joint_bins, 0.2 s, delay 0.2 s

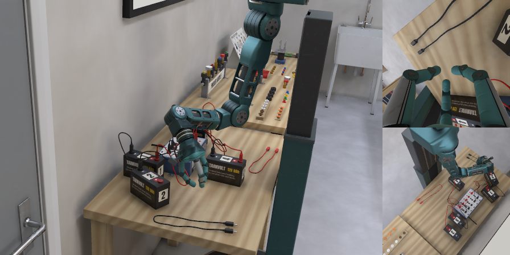R joints -49 8 95 56 -98 119, 187 322 110, -35 3 -94, 56 -80 -23, 27, tips 0 -22 152, 18 11 152, -19 11 152. Torso joints 784. Base. Camera -135 1632 888, 25 -89 -39, -95 -29 6

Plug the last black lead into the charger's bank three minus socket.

118 137 91 146 124 83 46 128 128 128 128 128 128 128 128 128 128 128 128 128
